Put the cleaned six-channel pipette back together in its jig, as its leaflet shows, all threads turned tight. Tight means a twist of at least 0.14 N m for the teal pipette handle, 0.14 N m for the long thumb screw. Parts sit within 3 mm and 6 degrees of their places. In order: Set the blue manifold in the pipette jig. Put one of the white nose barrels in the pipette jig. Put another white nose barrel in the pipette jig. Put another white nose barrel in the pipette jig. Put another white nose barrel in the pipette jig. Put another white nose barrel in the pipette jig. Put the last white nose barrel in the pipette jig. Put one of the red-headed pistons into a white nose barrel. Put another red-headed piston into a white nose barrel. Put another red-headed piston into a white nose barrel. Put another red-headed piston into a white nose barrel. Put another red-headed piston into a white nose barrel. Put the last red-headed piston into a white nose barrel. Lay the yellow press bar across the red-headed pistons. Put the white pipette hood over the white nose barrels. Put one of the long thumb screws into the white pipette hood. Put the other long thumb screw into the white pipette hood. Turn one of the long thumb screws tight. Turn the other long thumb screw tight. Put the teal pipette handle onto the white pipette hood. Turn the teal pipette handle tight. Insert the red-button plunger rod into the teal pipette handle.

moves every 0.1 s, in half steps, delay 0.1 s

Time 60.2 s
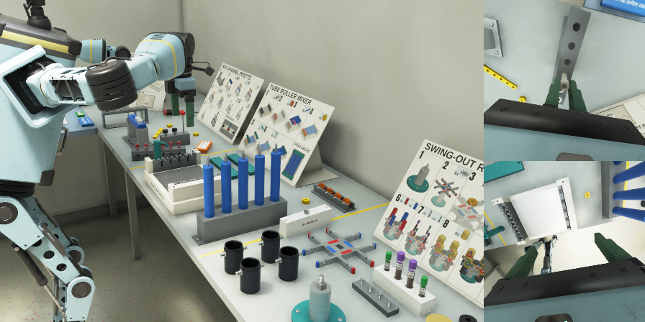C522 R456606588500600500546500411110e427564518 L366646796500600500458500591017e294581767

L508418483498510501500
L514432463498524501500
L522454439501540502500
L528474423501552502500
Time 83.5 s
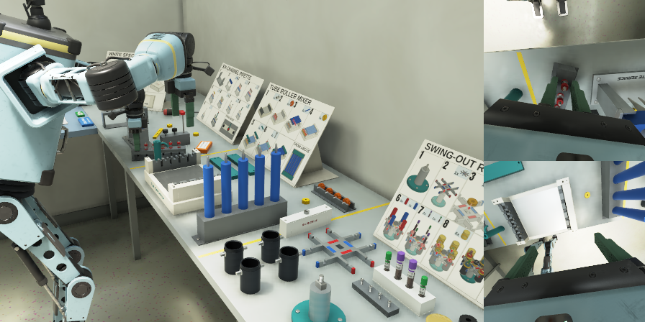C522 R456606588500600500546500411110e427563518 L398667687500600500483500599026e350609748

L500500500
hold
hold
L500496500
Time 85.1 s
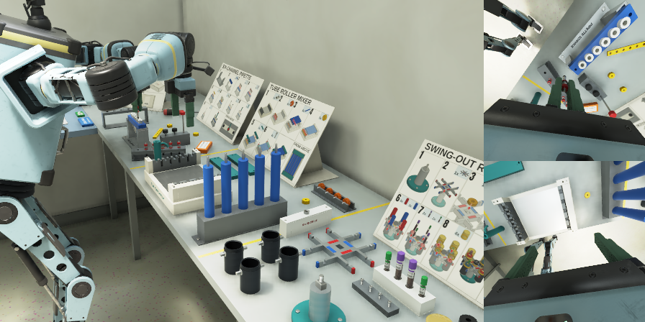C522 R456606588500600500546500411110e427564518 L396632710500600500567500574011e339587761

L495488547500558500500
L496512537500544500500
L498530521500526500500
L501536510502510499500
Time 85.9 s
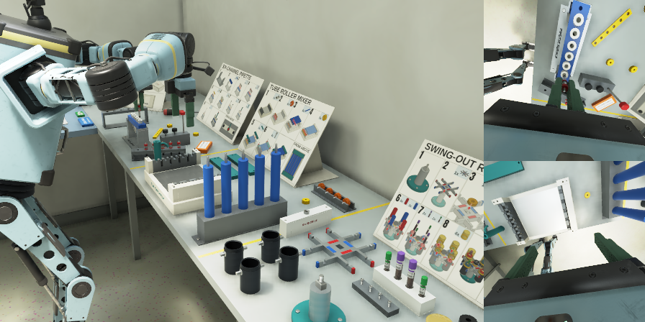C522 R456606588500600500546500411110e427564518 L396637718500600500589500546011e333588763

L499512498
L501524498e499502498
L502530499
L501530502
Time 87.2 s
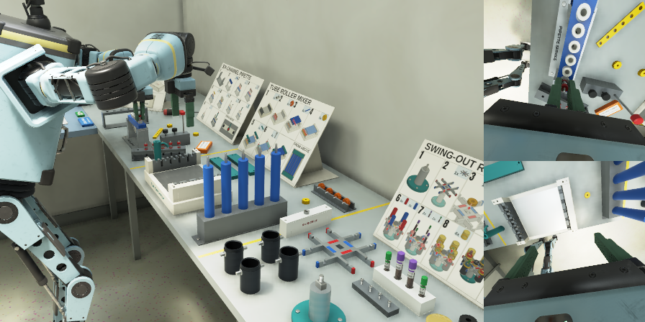C522 R456606588500600500546500411110e427563518 L396647718500600500589500546026e333592763

hold
L500488500
L500466500
L501446496500496500500
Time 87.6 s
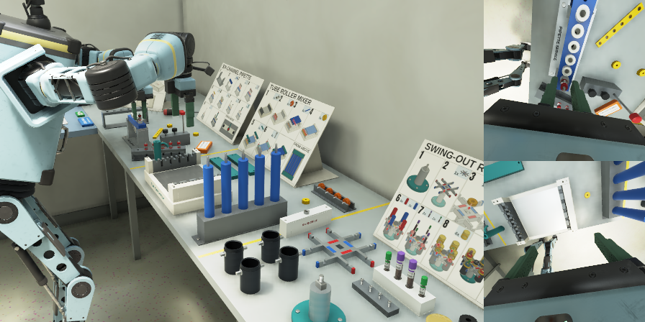C522 R456606588500600500546500411110e427563518 L396643718500600500589500546026e333590763

L503434489500488500500
L508446479500474500500
L513478465500456500500
L518508453500442500500
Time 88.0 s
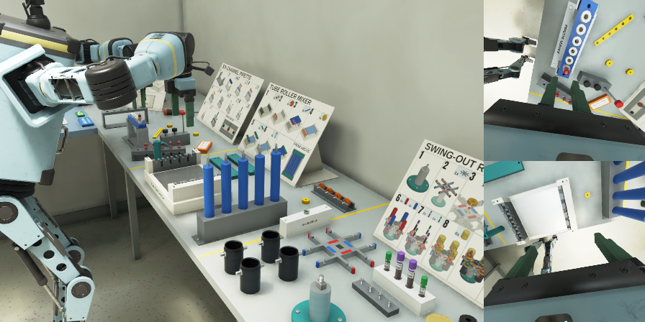C522 R456606588500600500546500411110e427563518 L397633713500600500578500563026e338587762

L520524446500434500500e546514478
L521532444500428500500
L521532444500426500500
L521534442500426500500
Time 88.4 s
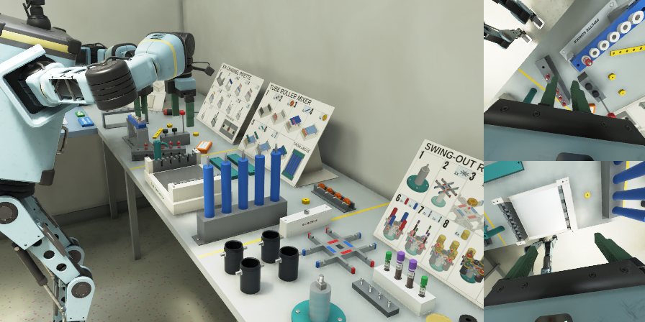C522 R456606588500600500546500411110e427563518 L402639701500600500536500593026e348592756

L521536442502428499500
L518544449502438499500
L514558463499452498500
L508560477499468498500
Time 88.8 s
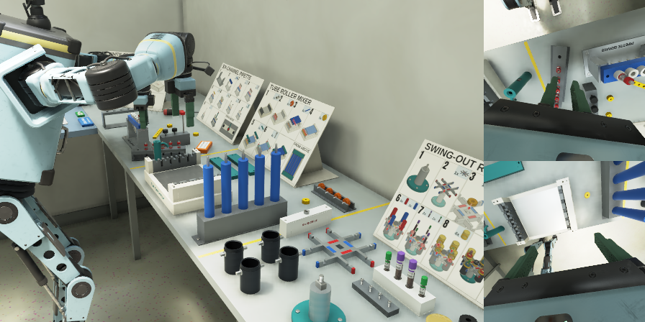C522 R456606588500600500546500411110e427563518 L406649690500600500490500599026e355600749

L502550491500484500500e502522491
L501532498
L500514500
hold
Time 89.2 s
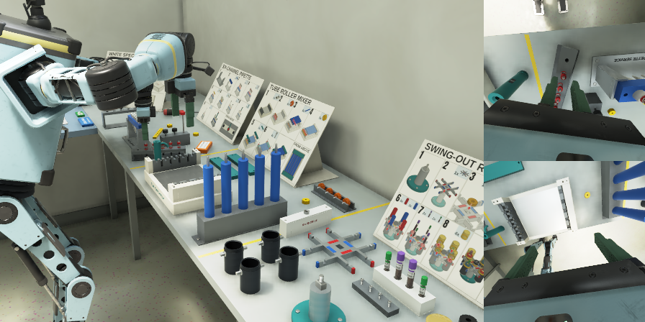C522 R456606588500600500546500411110e427563518 L406657689500600500483500599026e356603747

L500500500
hold
L499512498
L499532496
L498544499
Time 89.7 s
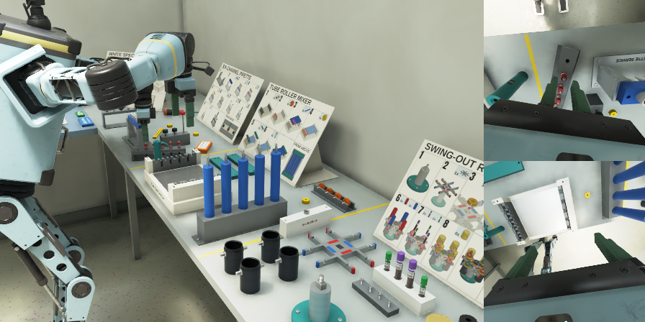C522 R456606588500600500546500411110e427563518 L406660688500600500483500599026e355605747

L498546501
L500534500
L500514500
L500502500500500500474
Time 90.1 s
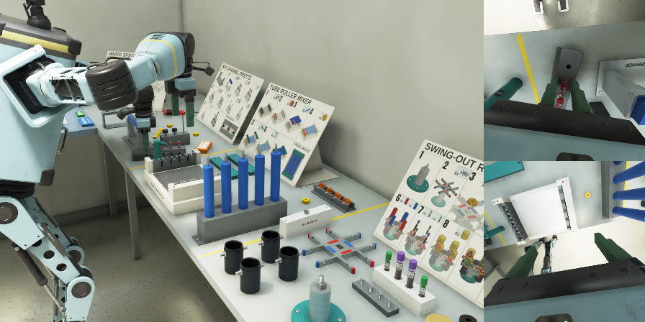C522 R456606588500600500546500411110e427563518 L406667688500600500483500599026e354608746

hold
hold
L500500500
hold
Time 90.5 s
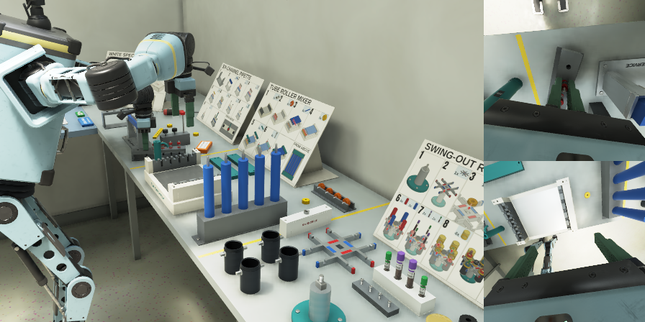C522 R456606588500600500546500411110e427563518 L406667688500600500483500599011e354608746

hold
L500488500
L500466500
L501440502
L499416502500504500500e510456512
L495406512500514500500e506446519
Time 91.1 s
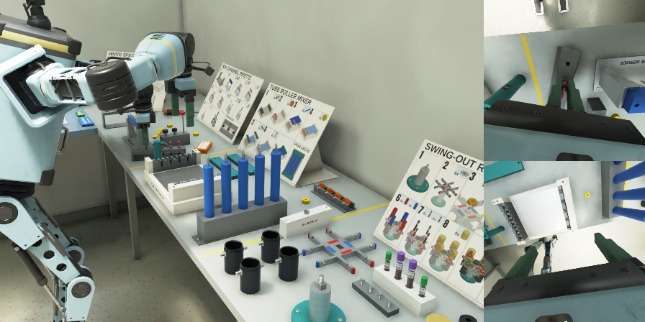C522 R456606588500600500546500411110e427563518 L406657689500600500483500599011e355603748

L489408528500530500500
L483422542498546501500
L480434554499558502500
L478444559501562502500
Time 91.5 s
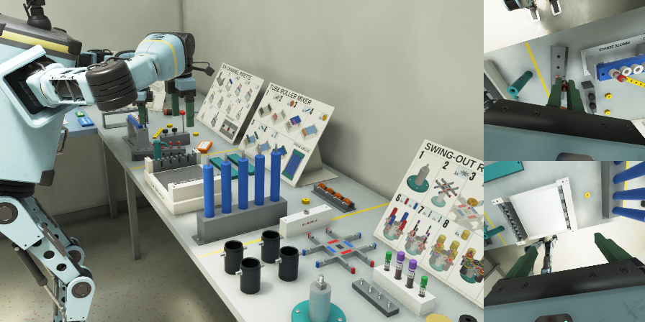C522 R456606588500600500546500411110e427564518 L403639696501600500510500599011e351592754

L478446561500564500500
L478448561500566500500
L478448561500566500500
L478450559500562500500
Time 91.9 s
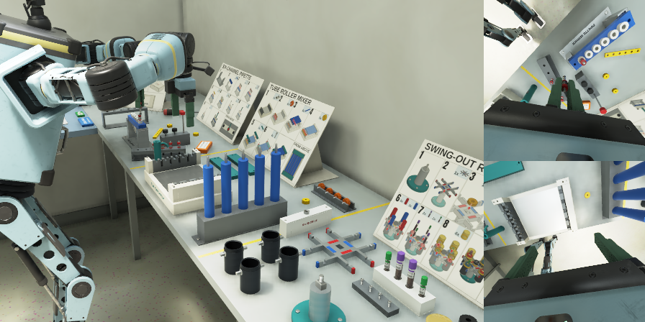C522 R456606588500600500546500411110e427564518 L398627709500600500556500583011e340585761

L479456556500560500500
L482478547501552502500e461480516
L487508535501538502500
L492542523500524500500
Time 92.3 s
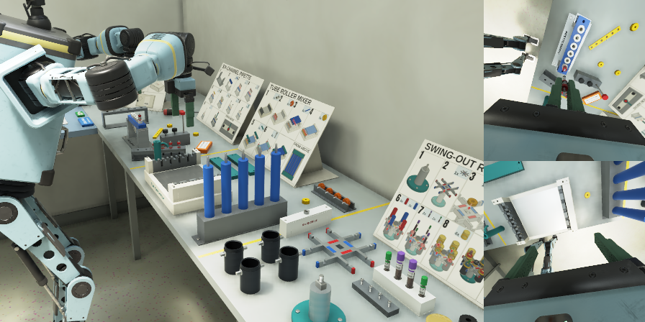C522 R456606588500600500546500411110e427563518 L394620720500600500585500553011e332581765

L495574512500512500500
L499576504
L500558500
L500534500
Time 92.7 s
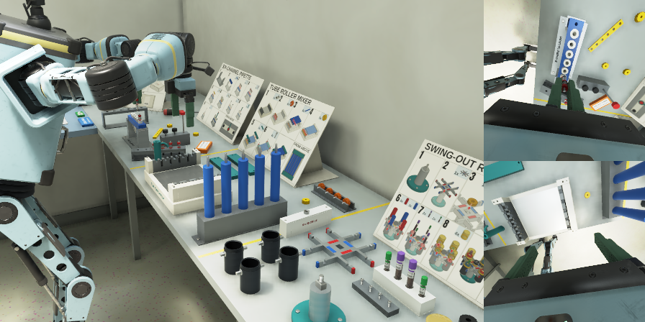C522 R456606588500600500546500411110e427563518 L393634723500600500589500546011e329588765

L500514500
hold
L500500500
hold
L500506500
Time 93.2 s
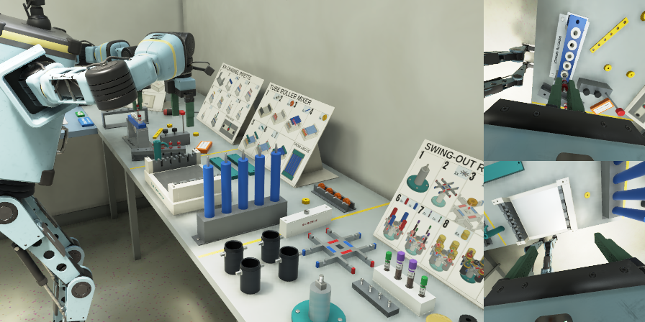C522 R456606588500600500546500411110e427563518 L393637723500600500589500546011e328589765

L500516500
L500526500
L500530500
L500532500
